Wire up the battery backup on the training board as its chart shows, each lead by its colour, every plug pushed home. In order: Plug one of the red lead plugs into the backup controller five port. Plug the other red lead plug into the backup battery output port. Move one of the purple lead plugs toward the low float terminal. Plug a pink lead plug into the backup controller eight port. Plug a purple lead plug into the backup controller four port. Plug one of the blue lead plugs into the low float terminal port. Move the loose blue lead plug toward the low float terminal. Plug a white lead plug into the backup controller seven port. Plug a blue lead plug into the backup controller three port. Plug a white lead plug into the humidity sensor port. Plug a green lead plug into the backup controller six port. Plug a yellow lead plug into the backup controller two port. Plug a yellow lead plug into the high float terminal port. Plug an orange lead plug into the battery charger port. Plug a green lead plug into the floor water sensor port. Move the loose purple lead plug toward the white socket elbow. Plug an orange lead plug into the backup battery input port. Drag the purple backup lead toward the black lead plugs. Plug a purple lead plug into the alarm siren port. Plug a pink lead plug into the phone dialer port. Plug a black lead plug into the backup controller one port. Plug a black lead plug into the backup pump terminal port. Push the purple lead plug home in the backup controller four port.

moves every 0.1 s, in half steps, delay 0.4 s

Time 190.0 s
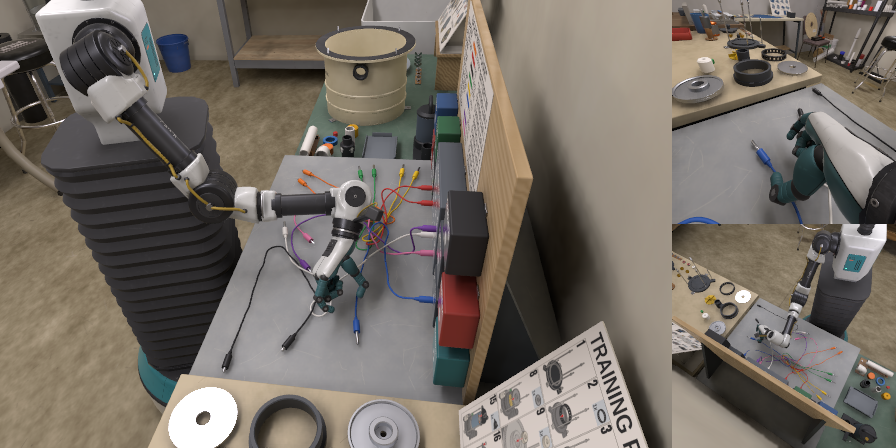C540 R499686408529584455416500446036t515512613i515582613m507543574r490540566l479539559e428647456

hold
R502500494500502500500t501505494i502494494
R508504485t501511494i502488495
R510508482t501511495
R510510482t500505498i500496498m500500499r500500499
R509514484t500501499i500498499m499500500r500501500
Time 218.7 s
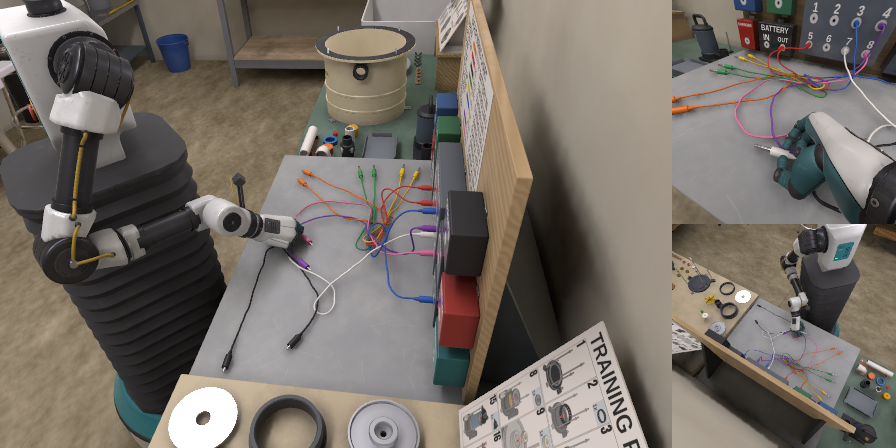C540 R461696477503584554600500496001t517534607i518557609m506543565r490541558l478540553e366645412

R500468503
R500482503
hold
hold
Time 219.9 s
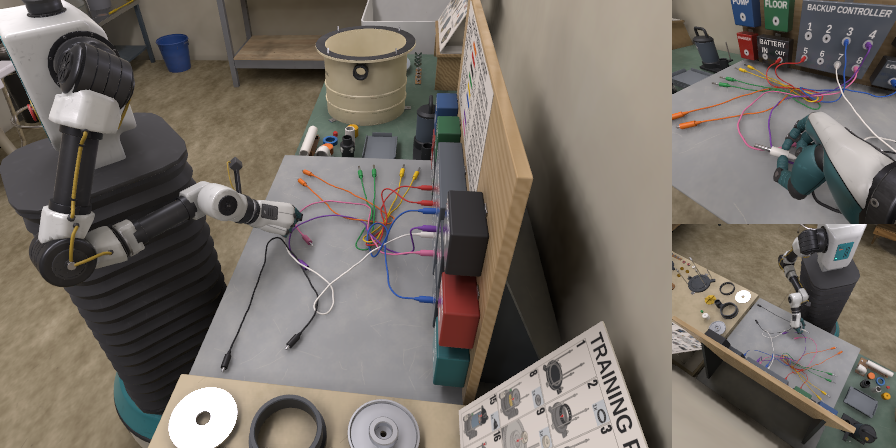C540 R462682476508584553599496490002t517534607i518557609m506545563r490543556l478542551e366643409

R576422420483554474500t502519489i504482488
R577436413482554479500t502520487i504480485
R579448404480554483500t503521487i505479485
R577458400479556487500
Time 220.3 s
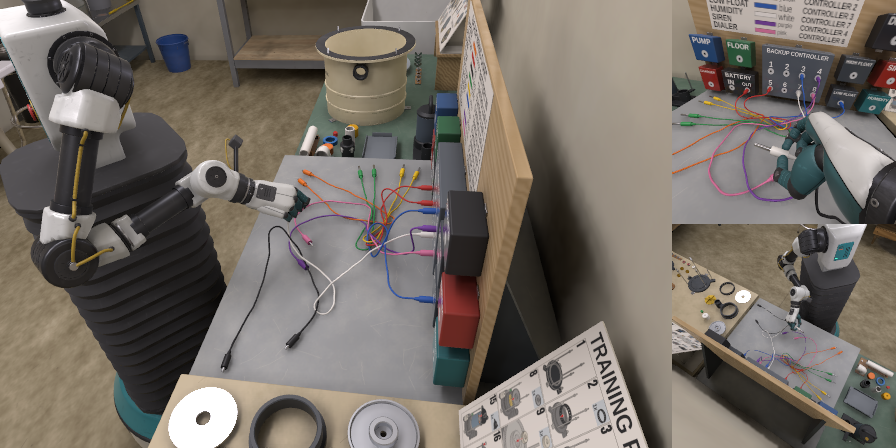C540 R472666467534583544592481465002t518534607i518557609m506545563r490543556l478542551e369643407

R575470393481560491500
R571482389483560495500
R565496384486560498500
R559508381492558501500
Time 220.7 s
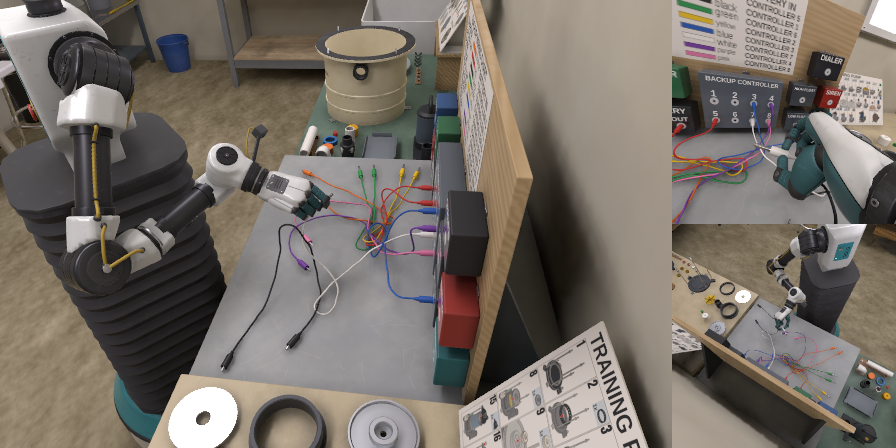C540 R489654447556581517570464439002t518534607i518557609m506545563r490543556l478542551e388640397

R549524381497554503500
R543534378503552503500
R533548380507548501500
R529558382511544499500
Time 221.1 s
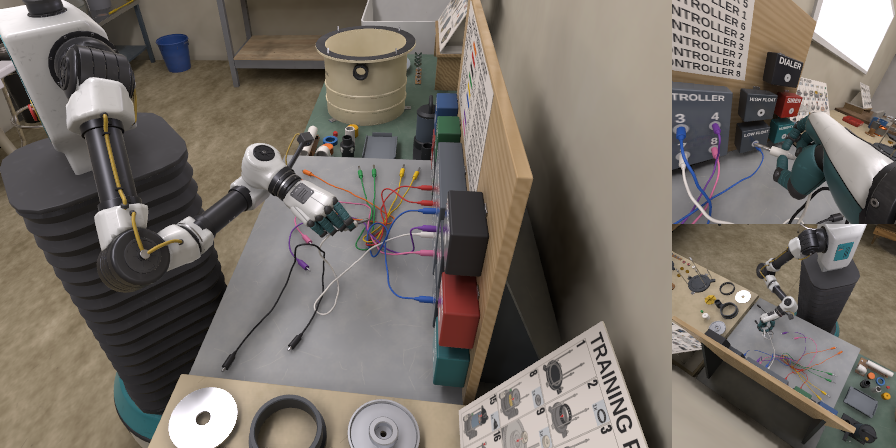C540 R503652424559579486540455420002t518534607i518557609m506545563r490543556l478542551e410632391

R524570391515540495500
R522580399518536492500
R524586415516528490500
R530584433514520491500
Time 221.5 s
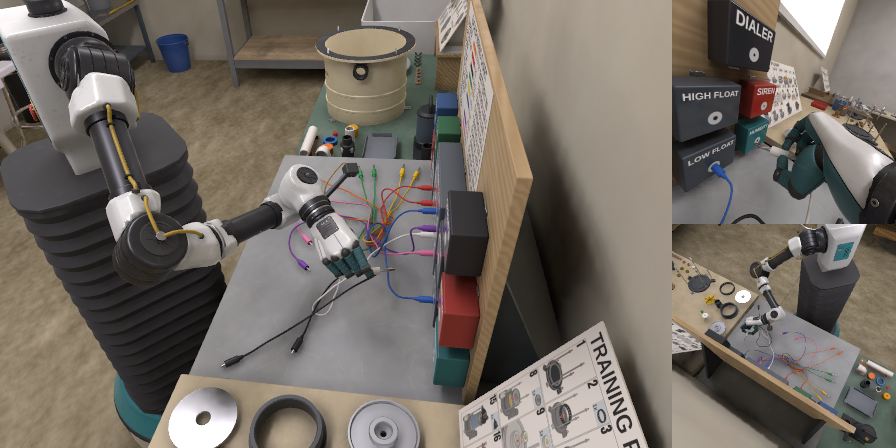C540 R511660399551580470511459410002t518534607i518557609m506545563r490543556l478542551e421622387

R531566455511510494500
R528542477507504495500
R518518492
hold
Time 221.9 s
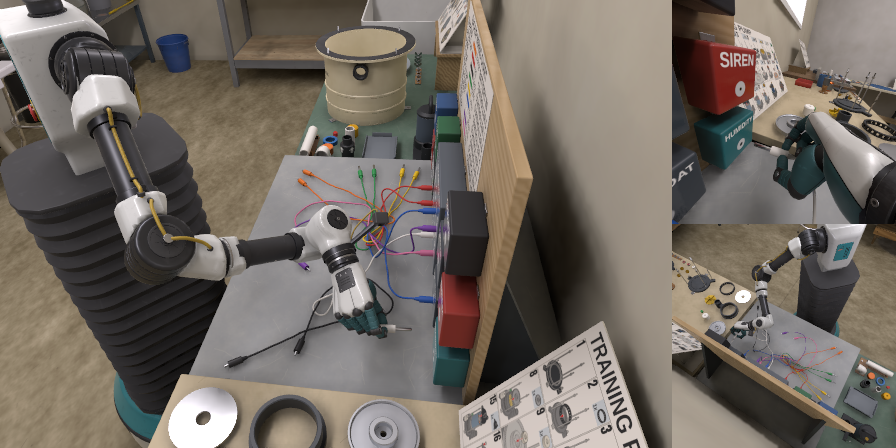C540 R517677379549581468488470405002t518534607i518557609m506545563r490543556l478542551e423626391

R500498500t502520488i505481486
Rt501515491i503485490m500500499
Rt500511494i502489493r500501499l500501499
R504496501500500503500
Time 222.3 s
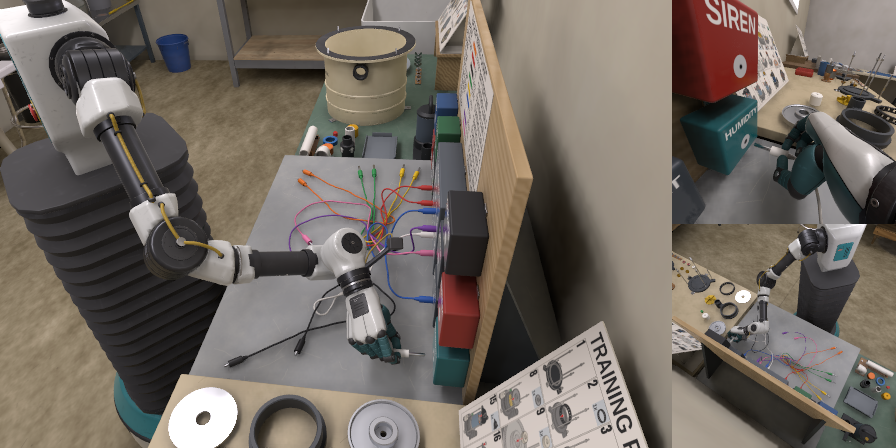C540 R522685375550581470484474405002t518534607i518557609m506545563r490543556l478542551e425633399

R509494502500500506500t501510494
R511490502501500508500m500500501l501499501
R510490501501500508500
R510492501500500506500
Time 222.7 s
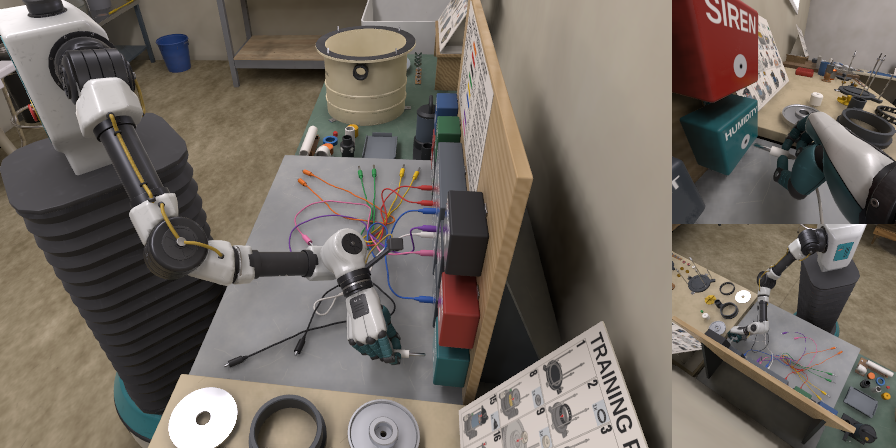C540 R522685375550581470484474405002t517534607i518557609m506545562r490544555l478542550e425633399

R507496501
R507496501
R506496500
R506496500
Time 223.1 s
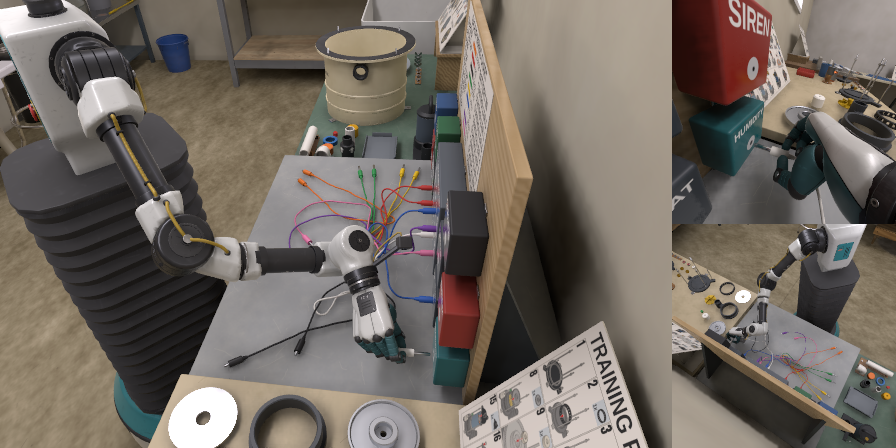C540 R525684374545584470486474405002t517534607i518557609m506545563r490544555l478542551e428633401

R507496501
R510496501
R508496499
R507496501
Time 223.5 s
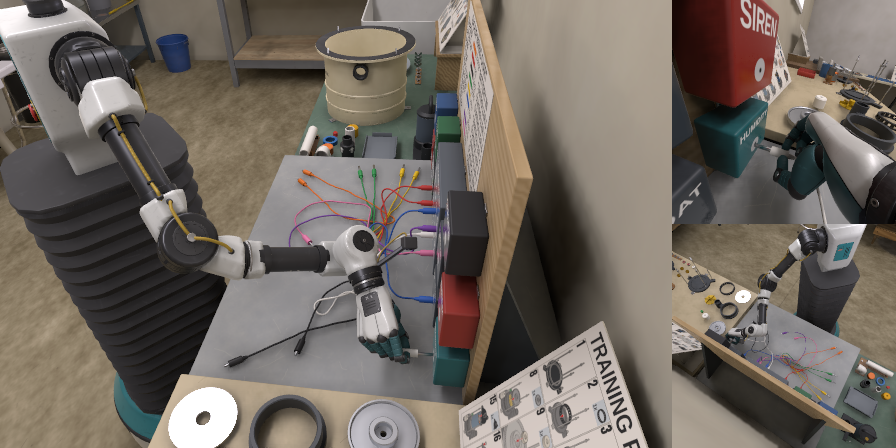C540 R526684374545584470486474405002t517534607i518557609m506545563r490544555l478542551e429634403

R502496501
Rt501512494i503488493r500499501
R499496502
Rt500511494i500489493
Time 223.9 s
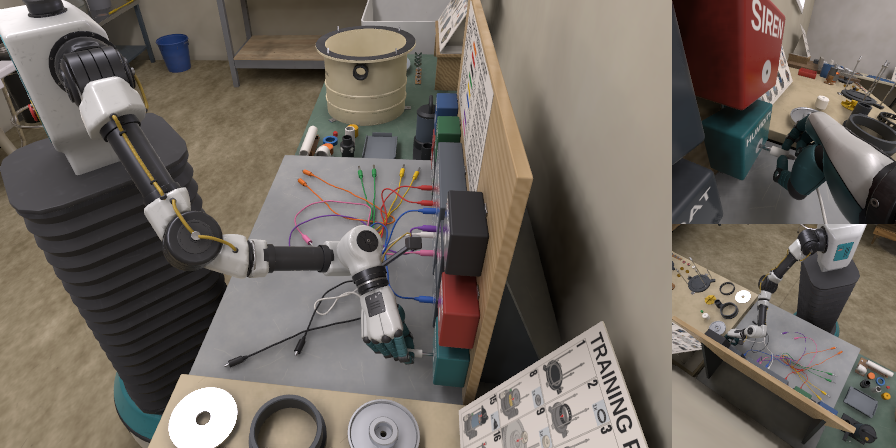C540 R528684374545584470486474405002t518534607i518557609m506545563r490544555l478542551e431634404

Rt500511494
hold
hold
hold
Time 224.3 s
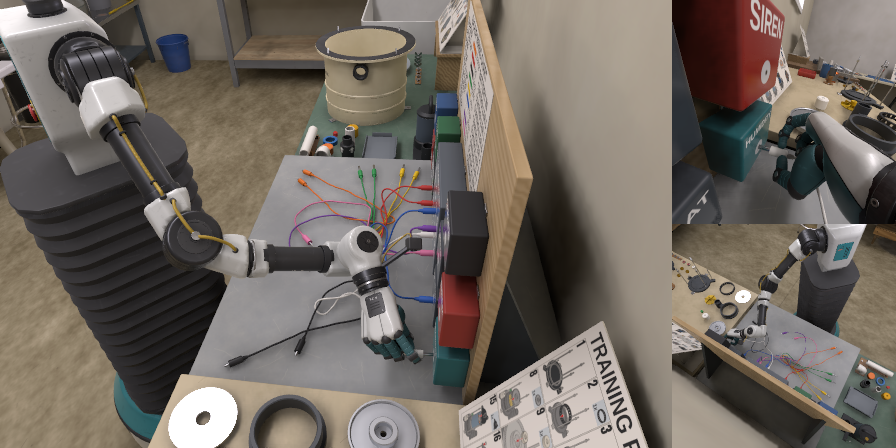C540 R528684373545584470485474405002t518534607i526557609m506545563r490543556l478542551e431634405

hold
R502496501
hold
R504496501t503513493i503488493
R499496502t503515492i503486492
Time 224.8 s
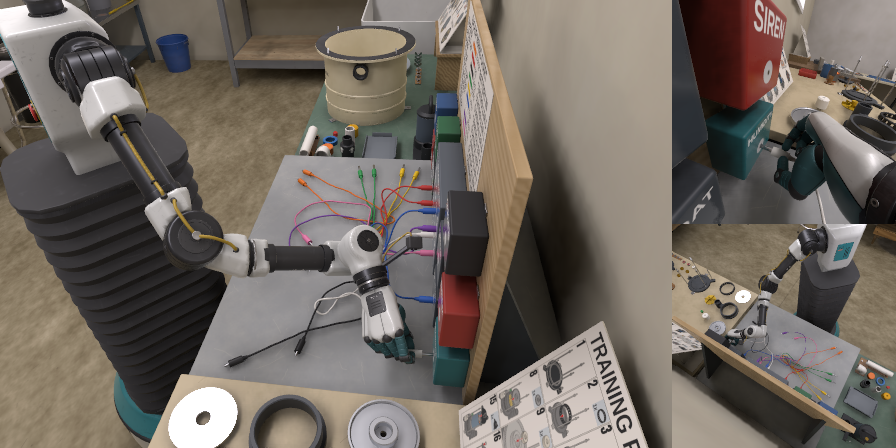C540 R528684374545584470486474405003t516533607i518557609m506545563r490543556l478542551e431634405

hold
Ri498486491
Rt504514492
hold
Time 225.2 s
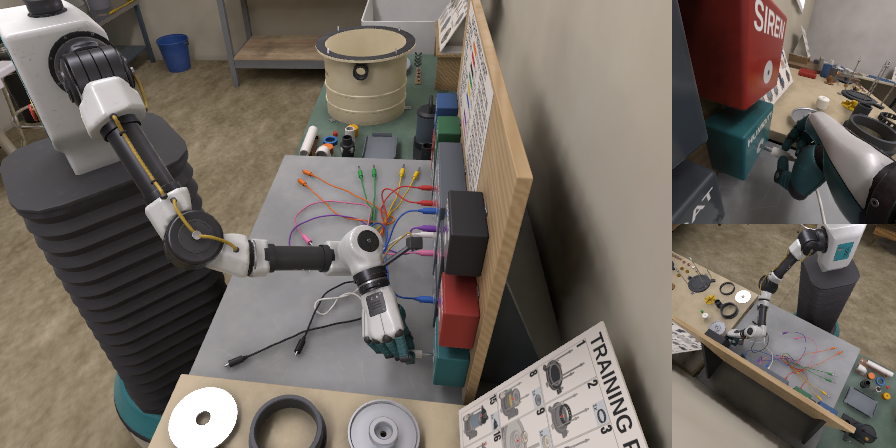C540 R528684374545584470486474405002t517534607i520557609m506545563r490543556l478542551e431634405

hold
Rt502508496i501492495
Rt499501500i500499500
Rt500498500i500502500
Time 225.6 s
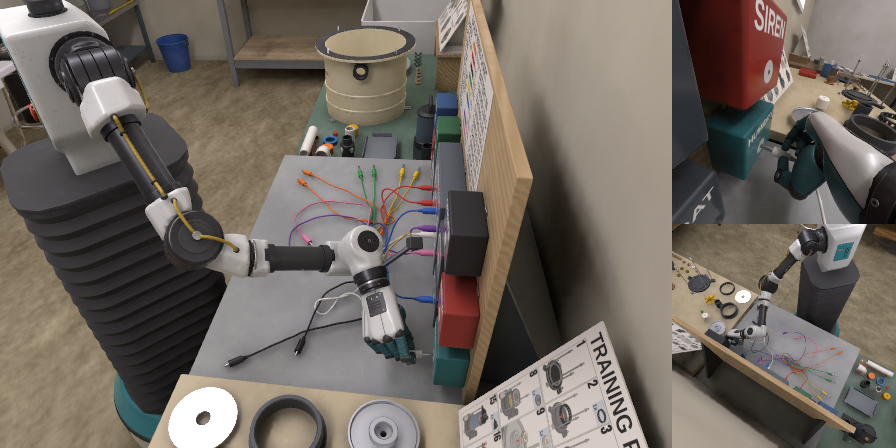C540 R528684374545584470486474405002t516534607i519557609m506545563r490543556l478542551e431634405

Rt499496500i500505500
Rt499491499i499512499m500499502r500499502l500499501
Rt500492500i499509499m500499506l500499504
Rt501497500m500498507r500498506l500499503
